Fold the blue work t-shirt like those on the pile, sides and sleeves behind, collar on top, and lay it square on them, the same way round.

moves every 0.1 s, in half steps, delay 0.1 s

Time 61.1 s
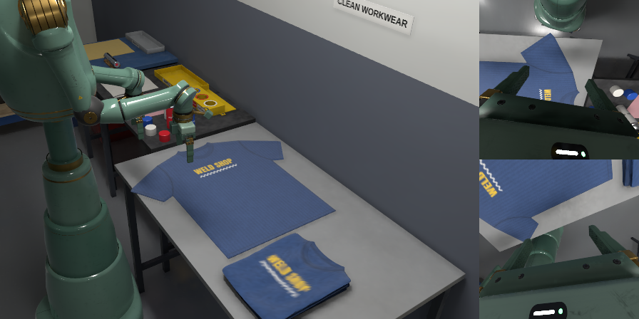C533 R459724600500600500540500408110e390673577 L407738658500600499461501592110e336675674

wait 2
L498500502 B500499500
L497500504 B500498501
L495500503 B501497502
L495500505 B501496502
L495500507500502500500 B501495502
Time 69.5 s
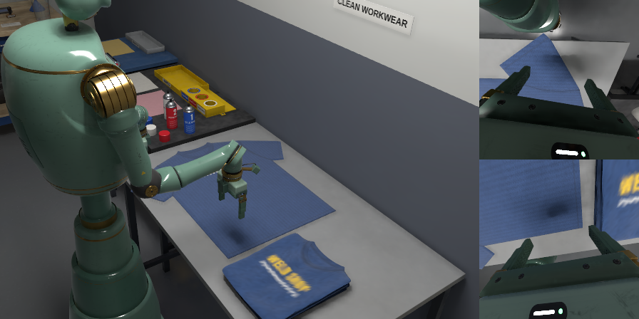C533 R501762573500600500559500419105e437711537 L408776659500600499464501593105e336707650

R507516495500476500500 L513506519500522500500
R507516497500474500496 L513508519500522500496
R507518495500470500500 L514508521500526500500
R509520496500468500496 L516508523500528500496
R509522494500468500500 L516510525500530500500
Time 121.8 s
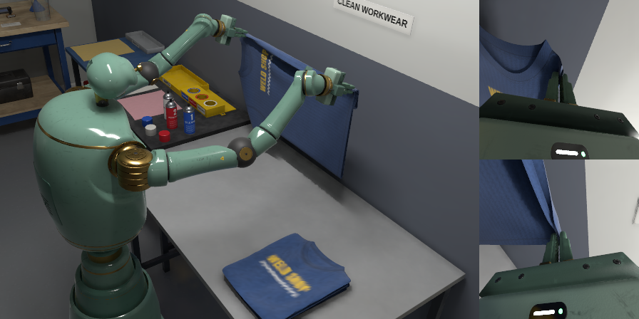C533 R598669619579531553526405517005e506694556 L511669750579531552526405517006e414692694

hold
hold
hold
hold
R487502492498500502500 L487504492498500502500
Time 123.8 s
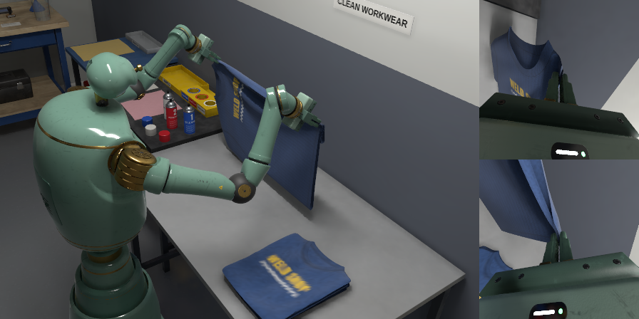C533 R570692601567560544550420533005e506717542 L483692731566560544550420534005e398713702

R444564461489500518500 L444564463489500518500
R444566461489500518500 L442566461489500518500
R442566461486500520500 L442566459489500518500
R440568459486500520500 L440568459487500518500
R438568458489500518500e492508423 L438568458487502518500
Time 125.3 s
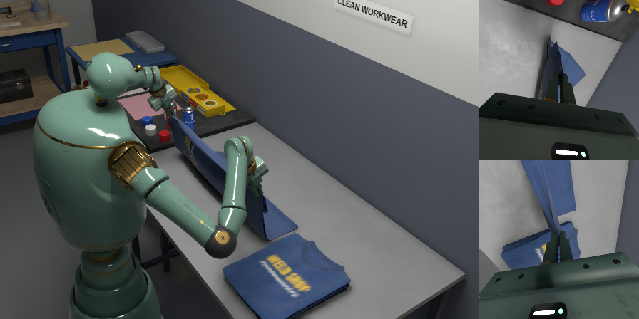C533 R523743570534592522577460550005e493730497 L436743700534592522576460551005e354723705

R442564461489500516500 L442564461489500516500
R444566463491500515500 L444564461491500515500
R448564464492500513500 L447564466492500513500
R450562464492500511500e455520467 L451562467494500511500e460506485
R453560467494500509500 L453560469494500509500e462508483
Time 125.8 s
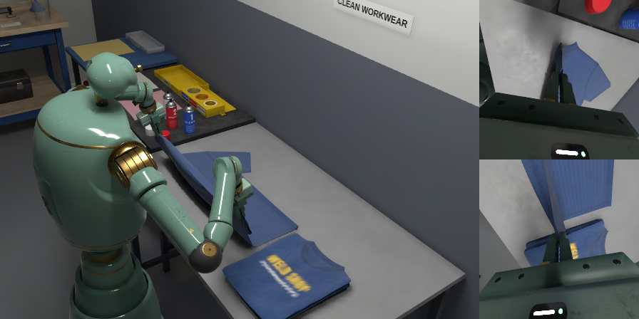C533 R507762560521597514581475553005e483733486 L421762689521597514581475554005e342723702

R457560470494500509500 L456558472494500509500
R456558472494500509500 L458558472494500509500
R460554472495500507500 L462554475495500507500
R462554475495500507500e452522483 L462554475495502507500
R464548475495500507500e455522488 L463548477497502508500
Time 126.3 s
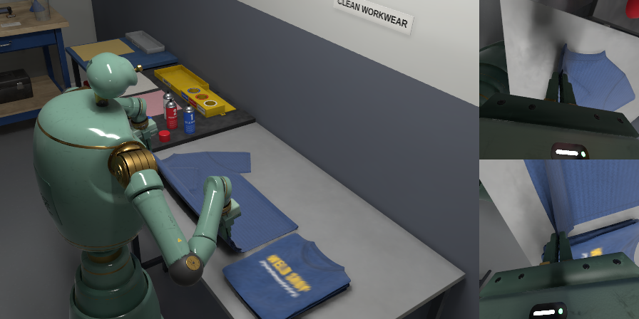C533 R496777552514599510582483554005e471738479 L410777682514599509582483555005e333724698

R465546477495500505500e457516488 L465546477497500508500
R469542480495500505500e461512489 L469542478497500506500
R471540481495500505500e463512491 L471540481497500506500
R473536481495500505500e465512492 L473536483497500504500
R475532481 L475532483497500504500
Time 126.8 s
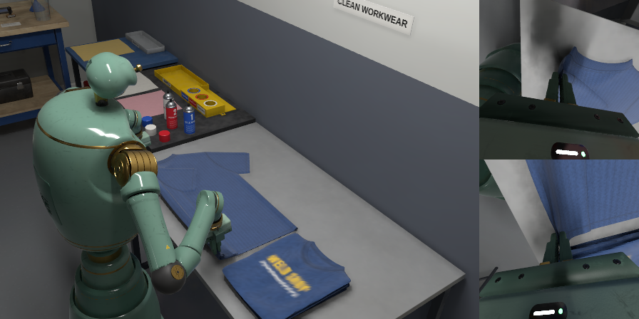C533 R488789547509599506583489555005e459743476 L402789676509599506583490555005e329725695

R479528484497500504500 L476528486497500504500
R480524488497500504500 L480524488497500504500
R489516492 L489514494
R494506497
hold
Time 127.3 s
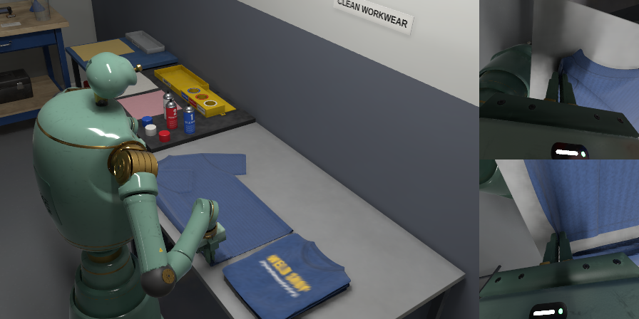C533 R484795544507600504583492555005e453744475 L397795674506600504583493555005e326726693

hold
hold
R500500500500500500522 L500500500500500500521
hold
hold
hold
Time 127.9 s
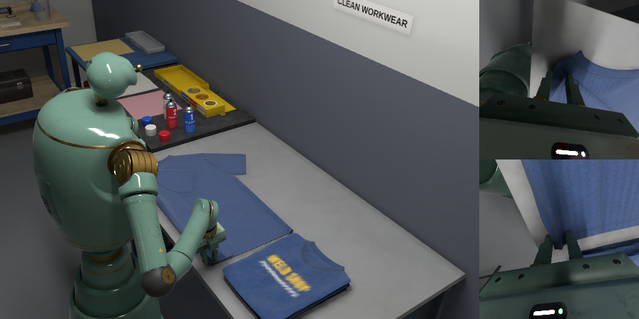C533 R484795544507600504583492555027e452744474 L397795674506600504583493555026e326726693

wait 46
R500498500500500502505 L498496500500500500504
R500486500499500504500 L500480500497496506500
R500474500497500506500 L500464500494492509508
R500468500495500507500 L504460501494490509500
R500468500495500507503 L504464501494490509500
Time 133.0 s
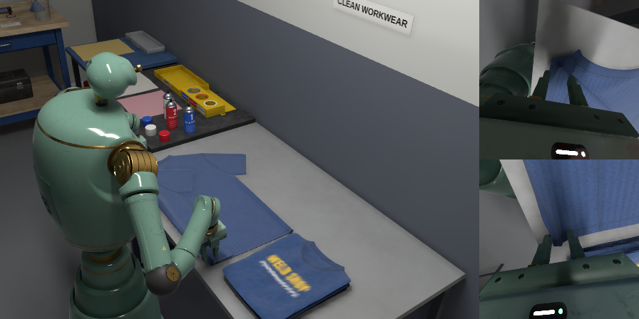C533 R484792544505600503583494555032e456743474 L397791674503600502582496557034e327725695

R502474500497500508500 L508474501495486503500
R504480501 L513480504498482498500
R507486505 L521484508501480496500
R512486510e518502511 L530484512503480494505
R520488514e523504516 L540484515503478494500
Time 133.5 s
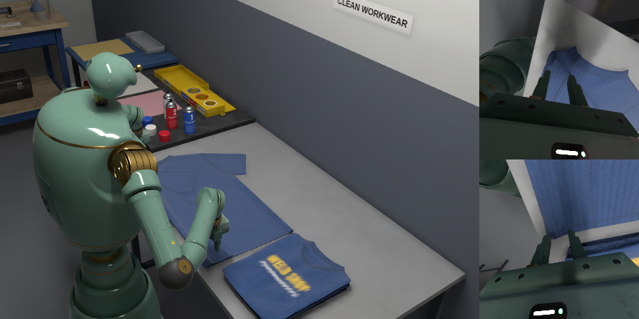C533 R485786545500600500584500555035e464738475 L401784675502600500572499569036e331724697

R525488517500500502504e527504519 L547484519501476494500
R533490520 L557486523501476492500
R538490525 L563488524503476492500
R544490528 L571488525503474492500
R549490533 L576488530503474492500e565538498
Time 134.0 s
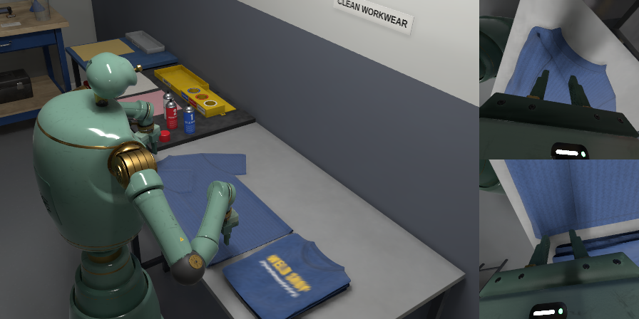C533 R492783549499600500584501555039e472739480 L414781680507600502558494582039e340731697

R553492534500498498500 L580490531503474492500
R552494536500498498503e528516548 L582492529501472492500
R552494536e526516549 L580494529502472490500
R554496536500500500496e528514550 L580496529504472491500
R551498534e524512545 L577498526504472491500
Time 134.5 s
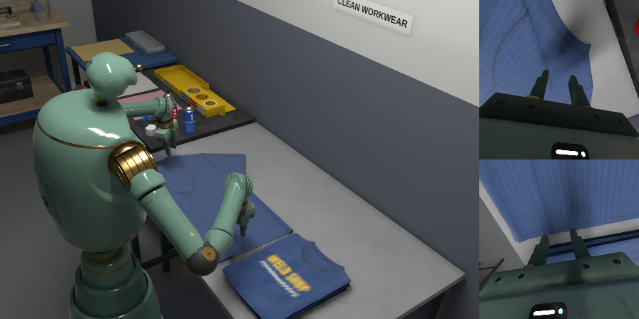C533 R507781559499600500583501556042e480742492 L437778688512599507533490594039e358739697

R547498531500500498500e521510542 L575500524502474488500
R546498529e517510542 L571502523501474486500
R544500528e515510543 L571502521499474486500
R546504529e514510545 L575502522499474486500
R548506529e514510547 L576506520501474486500
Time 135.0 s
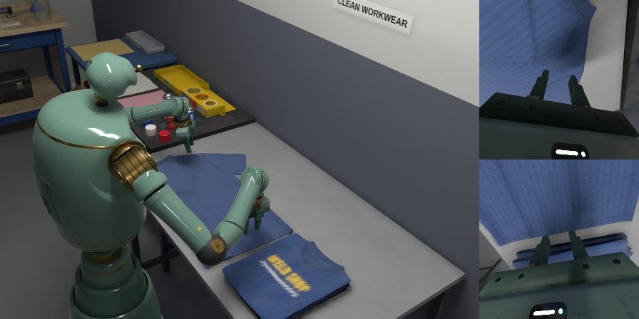C533 R519781567499600500583501556037e486744504 L456779694519598510508488599039e374744693

R545506531e511510549 L576508520501474486500
R545506531e509508550 L576508520499474486500
R544508528e507506550 L574508519499474486500
R542510526e508506548 L572510519501476486500
R540512526 L568512518501476486500
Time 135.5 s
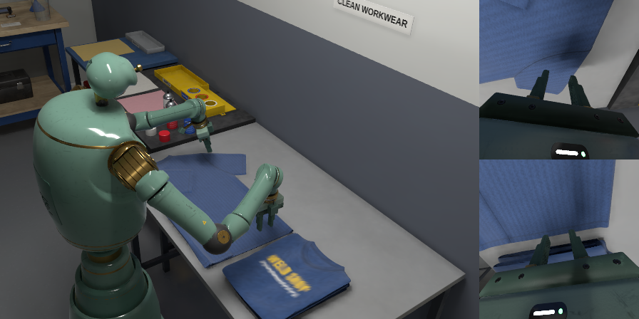C533 R530783574499600500583501556037e489746517 L475780699526595514486490598039e389746687

R538512525 L566514518501476486500
R537512523 L562514517501478486500
R535512523 L558514517501478486500
R531512520 L554514516500480488500
R527512517 L548516515500480488500
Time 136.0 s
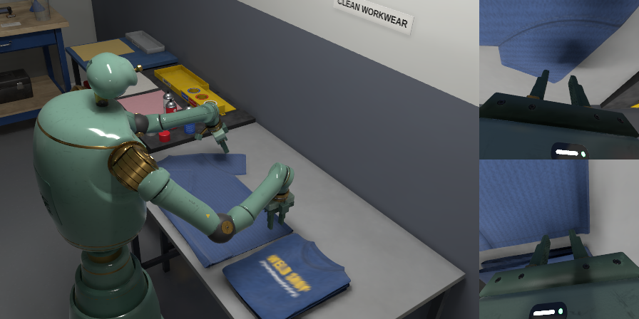C533 R541787581499600500583501556037e492746529 L493784703533592520463493593039e402744682

R524514514 L544516514500480488500
R520514512 L540516515500482490500
R516516511500500498500 L536518515500486490500
R515520509 L530524514499488492500
R513524508 L526532513499490494500
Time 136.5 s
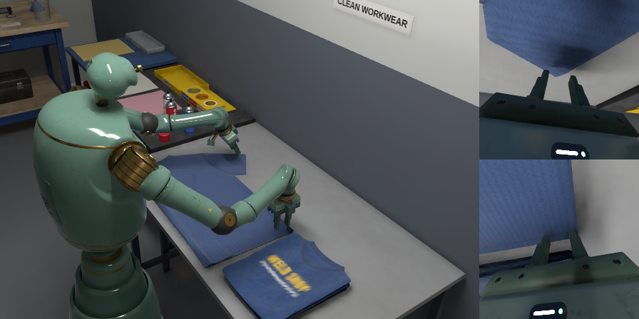C533 R547791585499600500583501555037e493744536 L504789707537589524449498586039e412739677

R511524508 L523532510499492494500
R506516503 L511524506
hold
L498502502
hold
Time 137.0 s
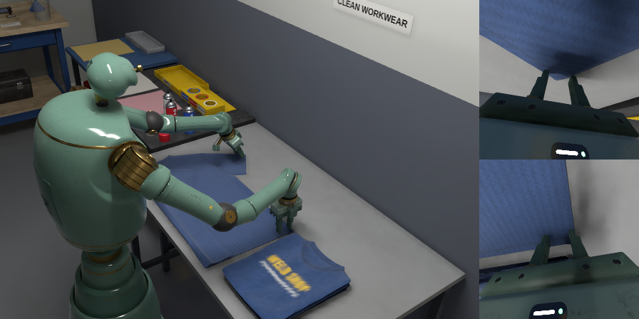C533 R549795586499600500583501555037e493743539 L508794708539589525445500583039e418736674

hold
R502500502500500500497 L498500498
R509502508498500498500 L496500491
R516506511 L496502487502500500500
R513506508 L497504491
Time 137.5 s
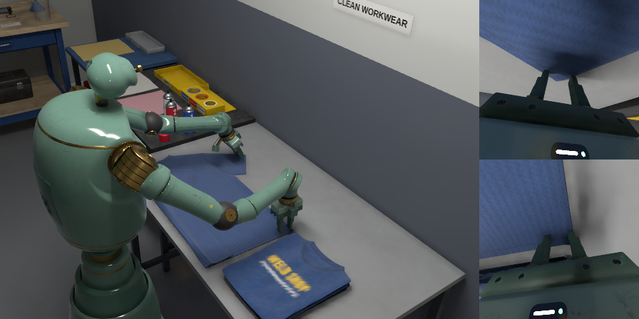C533 R550795587500600500583500555034e494743540 L508795707539588526445500583039e417737674

R504506503
R500506500
R498508500 L500500500
R498508500
L502502500
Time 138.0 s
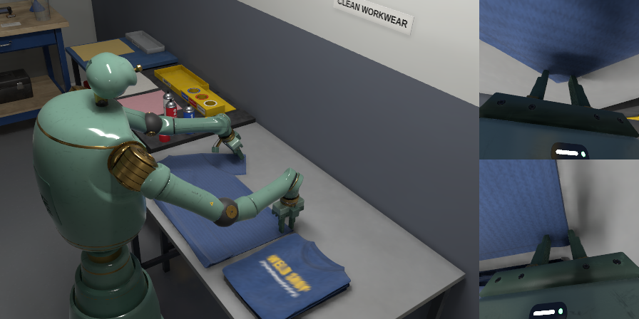C533 R551797588500600500583500555035e494741543 L508795707539588526445499583039e417738673

hold
R498508498500500500496 L502500500500500500497
L502500500
R496508497500500500497 L502502500500500500496
hold
